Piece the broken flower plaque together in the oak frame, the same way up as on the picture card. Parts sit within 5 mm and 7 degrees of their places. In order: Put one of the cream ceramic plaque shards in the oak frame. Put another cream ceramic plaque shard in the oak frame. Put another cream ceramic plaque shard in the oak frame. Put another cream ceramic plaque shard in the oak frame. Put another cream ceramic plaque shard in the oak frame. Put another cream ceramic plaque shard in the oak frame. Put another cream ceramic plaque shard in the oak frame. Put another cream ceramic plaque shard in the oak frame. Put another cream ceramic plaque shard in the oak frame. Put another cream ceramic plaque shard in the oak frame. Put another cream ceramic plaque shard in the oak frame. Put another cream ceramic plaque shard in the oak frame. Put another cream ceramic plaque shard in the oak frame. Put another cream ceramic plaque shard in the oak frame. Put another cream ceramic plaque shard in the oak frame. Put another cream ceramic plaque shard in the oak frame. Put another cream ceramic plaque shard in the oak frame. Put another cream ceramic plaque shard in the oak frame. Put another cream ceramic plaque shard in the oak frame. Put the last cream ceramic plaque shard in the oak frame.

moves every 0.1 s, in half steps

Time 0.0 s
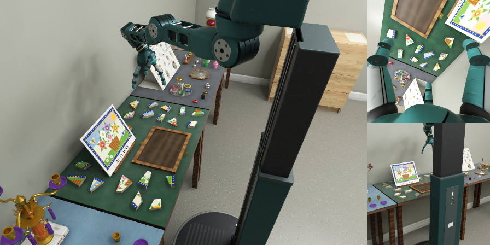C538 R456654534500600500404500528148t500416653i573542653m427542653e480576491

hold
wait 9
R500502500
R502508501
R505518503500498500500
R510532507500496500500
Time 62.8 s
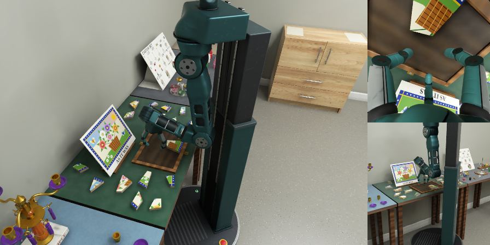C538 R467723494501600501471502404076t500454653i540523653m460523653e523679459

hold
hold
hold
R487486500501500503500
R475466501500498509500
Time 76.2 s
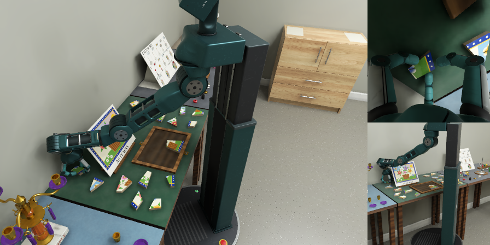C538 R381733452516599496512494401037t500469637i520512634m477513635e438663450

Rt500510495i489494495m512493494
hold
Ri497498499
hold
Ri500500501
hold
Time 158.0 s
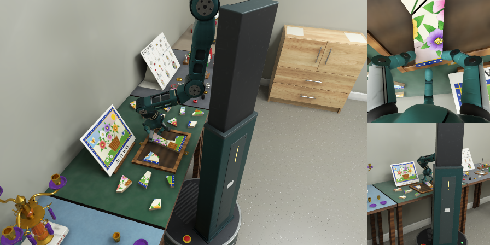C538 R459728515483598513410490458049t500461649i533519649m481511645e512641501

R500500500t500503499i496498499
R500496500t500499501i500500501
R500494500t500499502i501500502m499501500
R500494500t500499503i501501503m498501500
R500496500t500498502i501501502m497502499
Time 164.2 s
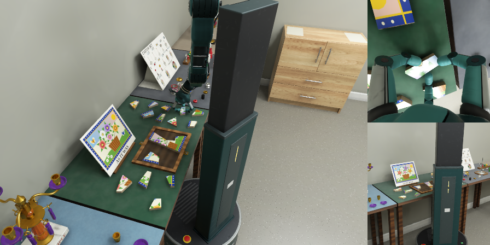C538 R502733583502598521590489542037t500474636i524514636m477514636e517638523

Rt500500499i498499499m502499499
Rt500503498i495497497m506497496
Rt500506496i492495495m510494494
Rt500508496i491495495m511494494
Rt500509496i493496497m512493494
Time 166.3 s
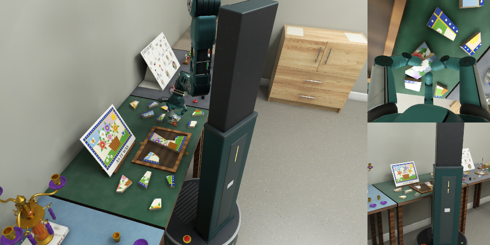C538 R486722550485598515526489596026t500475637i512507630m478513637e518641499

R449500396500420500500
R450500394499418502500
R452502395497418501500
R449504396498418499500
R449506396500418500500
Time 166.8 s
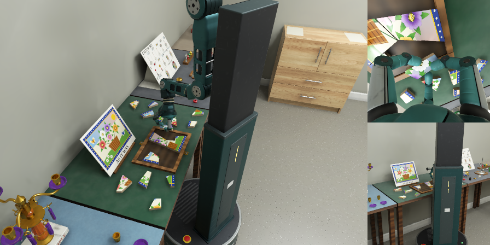C538 R474722523480598502456489589026t500475637i512507630m478513637e523641495

R448506395499418502500
R449508396497420501500
R451510406497428501500
R458510418497438501500
R469508442497454501500
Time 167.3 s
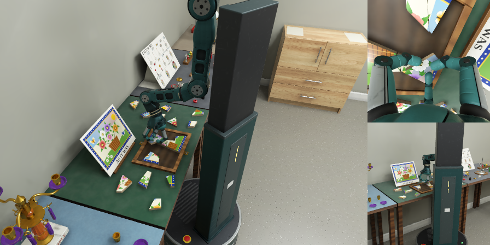C538 R462725498483598489410489543026t500475637i512507630m478513637e516641501

R480506463498472499500
R490504484498486499500
hold
R500500500499500502500
hold
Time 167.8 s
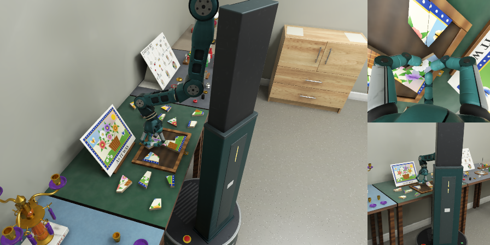C538 R459726493484598486405489530026t500475637i512507630m478513637e512641501

R500500500
hold
R497502501498500499500
R498508499496500500500
R500512500
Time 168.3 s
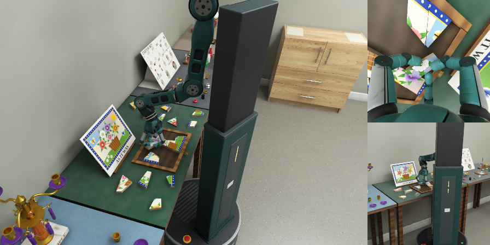C538 R459727493484597484405490531026t500475637i512507630m478513637e511641501

R502514501
R501514503
R501514503
R501512503
R499510502
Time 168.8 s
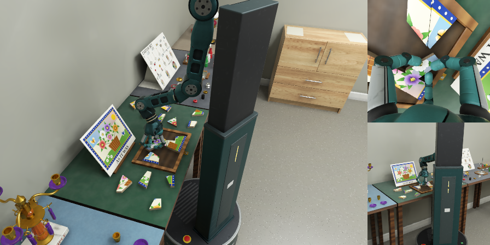C538 R459730493484597484406490531026t500475637i512507630m478513637e510641502

R500506500
Rt500507496m509494495
Rt500502499m503498499
Rt500499500m499500500
Rt500498500i501501500m499501500
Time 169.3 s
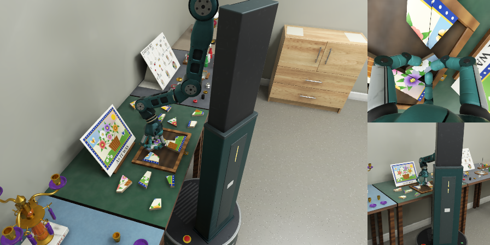C538 R459731493484597484406490531027t500475637i512507630m477513637e509641502

Rt500497500i502501500m498501500
Rt500496500i508505502m496502500
Rt500498500i510506504m498501500
Ri509505505
Ri506504504m501500500
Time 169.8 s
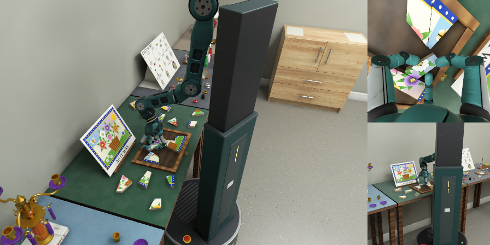C538 R459731493484597484405490531039t500471637i522512635m475515637e509641502

hold
Ri502501501
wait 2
R500490500t500497500i504502501m497502500
R501480503500502500500
R505478512501510498500i503502500
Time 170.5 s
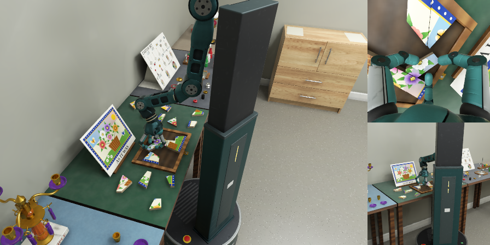C538 R459729493484597484406490531045t500469637i526515637m473515637e511641501

R512482524502522496500
R523486547505542494500
R532488570506562492500
R541490583505574489500
R541492588504578488500
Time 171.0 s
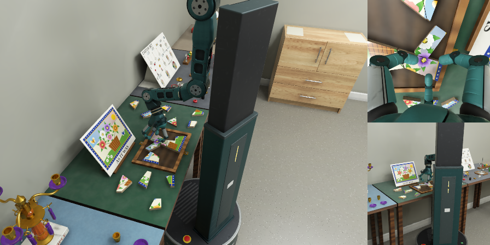C538 R466725507485599494426493566047t500468637i527516636m472516637e518641500

R541496588504578488500
R540500590502578487500
R540504590500578487500
R540506590499580488500
R540508590498580490500
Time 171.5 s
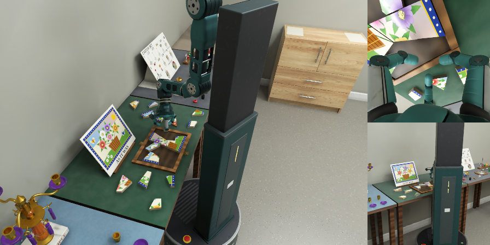C538 R475725528494600500478498598047t500468637i527516636m472516637e517641501

R540510590497578492500
R536510583499570493500
R533512573500562496500
R524510550499544497500
R513508531500528500500
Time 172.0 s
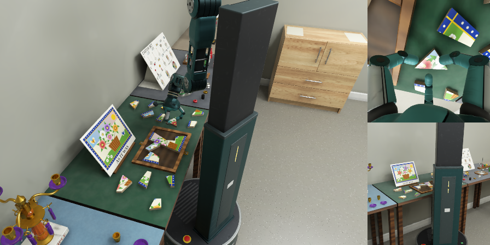C538 R485728548499600500540500592047t500468637i527516636m472516637e514641510

R506504514501512498500
hold
R500500500
hold
R501502498
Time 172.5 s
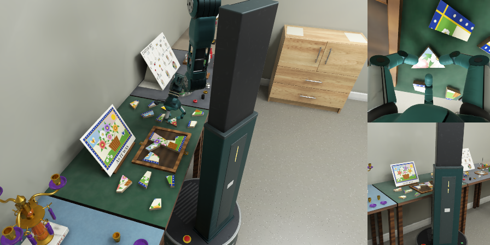C538 R486729551500600500547500588047t500468637i527516636m472516637e514641511

R501508498
R501516498
R500518500
R500518500
R500514500
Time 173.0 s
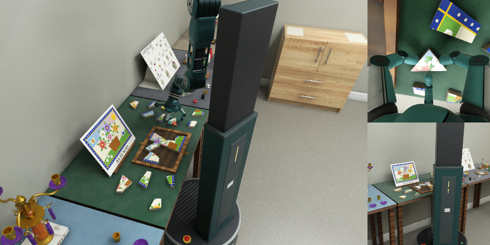C538 R486732551500600500547500588047t500468637i527516636m472516637e513640513

R499508502
R499504502
hold
hold
Rt500502500i498499500m502499500
Rt500504500i496498500m504498500
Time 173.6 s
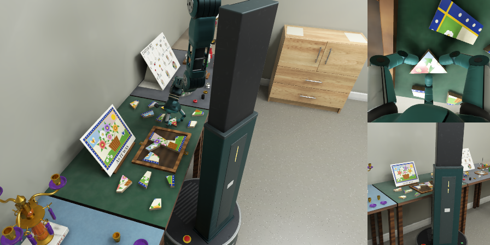C538 R486733551500600500547500588047t500469637i527516636m472516637e513640514

hold
Rt500501500i499499500m501499500
Rt500503499i497498499m504498498
Rt500507497i493496496m508496495
Rt500508496i491495495m510494494
Rt500506497i493496496m507496497
hold
Rt500507496i492495495m508495496
Ri491495495
Rt500508496m510495495
Ri490494494
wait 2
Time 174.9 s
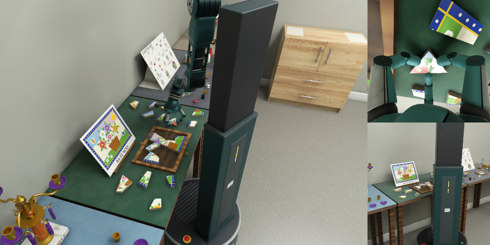C538 R486733551500600500547500588037t500473636i523513636m477513636e513640514

R501480498
R499460497
R496456485
R490464466
R480474434
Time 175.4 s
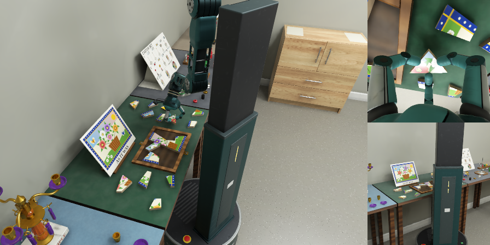C538 R485725546500600500547500588037t500473637i523513636m477513636e515641507

R471482407500502500500
R466490389
R466492382
R465496379
R464502381499502502500
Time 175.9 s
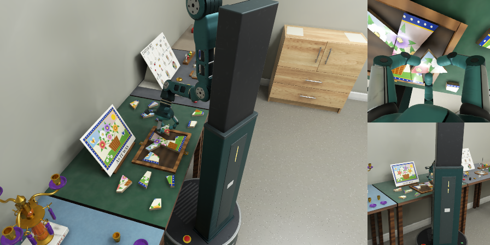C538 R477723521501600501548499588037t500473637i523513636m477513636e526640491

R463506383
R465508384t500509495m510494495
R467512392
R473514408498502504500
R478512433
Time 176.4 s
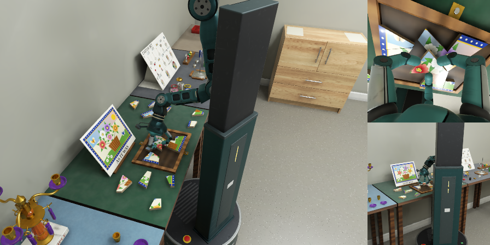C538 R469725491500600501549499587037t500473637i523513636m477513636e536639497

R485510459
R492506480
R496502494
hold
hold
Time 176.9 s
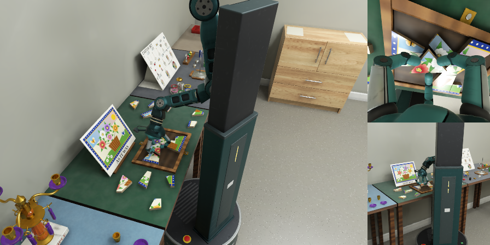C538 R467726487500600500549500587037t500473637i523513636m477513636e535639500

R499504502498500499500
R499510502
R499514502
R500514500
R498512499
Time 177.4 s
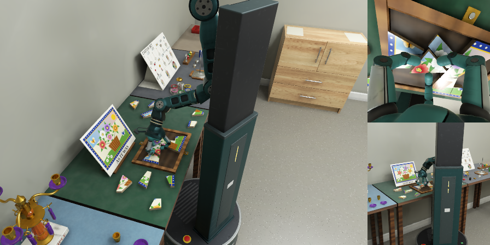C538 R467729487500600499549500587037t500473637i523513636m477513636e534640500

R494508499
R494506499
hold
R500502500
R500502500t500507496i492495496m508496496
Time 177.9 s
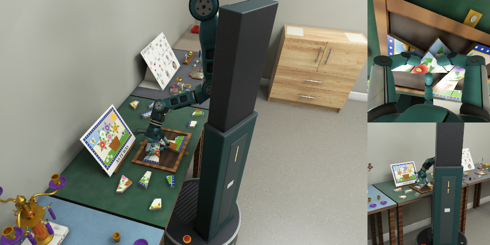C538 R466730487500600500549500587037t500473637i523513636m477513636e532640500

Rt500502499i497498499m503499499
Rt500499500i501500500m499500500
Rt500498500i501501500m499501500
Rt500497500i502501500m498501500
hold
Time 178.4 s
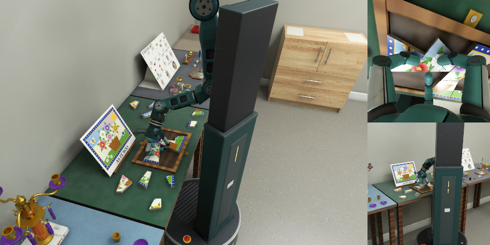C538 R466730487500600499549500587041t500471637i524514636m475514636e532640500

hold
hold
R500494500t500498500i502501500m498501500
R499490502
R499486515501504498500t500499500
R496482534501512498500
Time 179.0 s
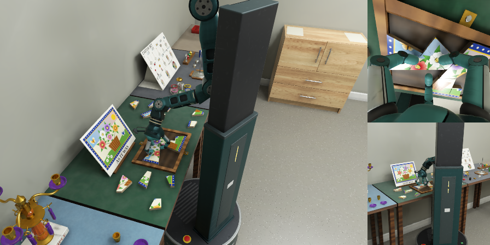C538 R466728489501600500551500586045t500469637i527515636m473515637e533640500

R492474570500524500500
R488470604500534500500
R487468623500540500500
R483468631502542501500
R484470633503544499500
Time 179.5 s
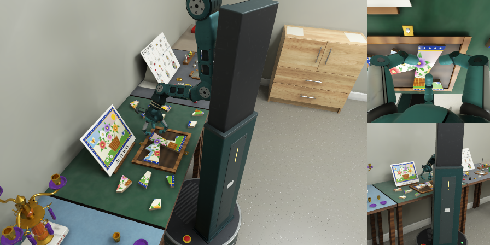C538 R463721516500600499575501566046t500469636i527515636m473516637e529640494

R484472633503544499500
R484472633501544498500
R484474633503542499500
R484476633503542499500
R484478633503544499500
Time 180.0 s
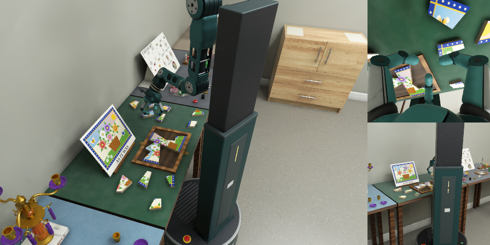C538 R459714550500600499594500533046t500469636i527515636m473516637e515641503

R483478635501544498500
R484480633501544498500
R484482633502544501500
R486486630502542501500
R487488619502538501500
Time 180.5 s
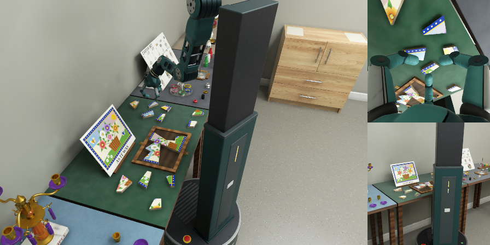C538 R455710584500600499600500496046t500469636i527515636m473516637e504637525

R487490601503534499500
R490494573503524499500
R494498546501516498500
R498500521
R499500506502502501500
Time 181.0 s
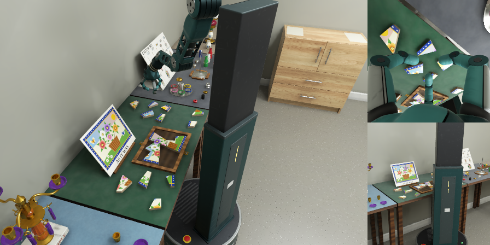C538 R454709598501600499598499479046t500469636i527515636m473516637e498630539

hold
R501500498
hold
R500510500e500508500
R500526500e500524500
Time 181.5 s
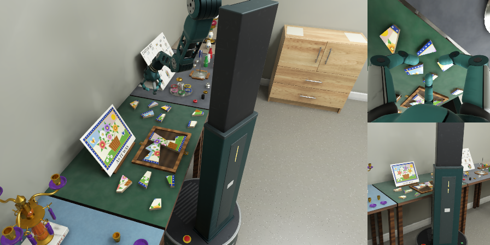C538 R454710598500600500598500480046t500469636i527515636m473516637e499631538

R500542500e499538502
R500552500e498542504
R500552500e498542504
R500546500e499542502
R500542500e500542500
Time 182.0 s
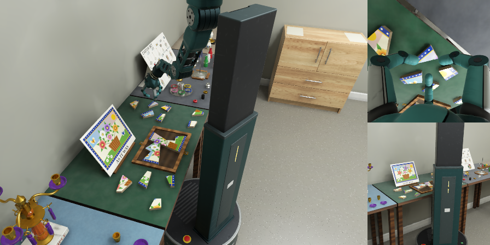C538 R454723598500600500598500480046t500469636i527515636m473516637e498641539

R500540500e500542500
R500532500e502544496
R500516500e503534495
Re502516496
hold
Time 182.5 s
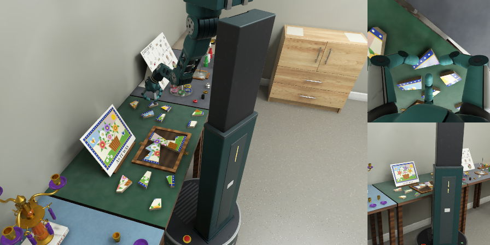C538 R454728598500600500598500480046t500469636i527515636m473516637e499650538

hold
hold
R500512500
R498522499
R499524497
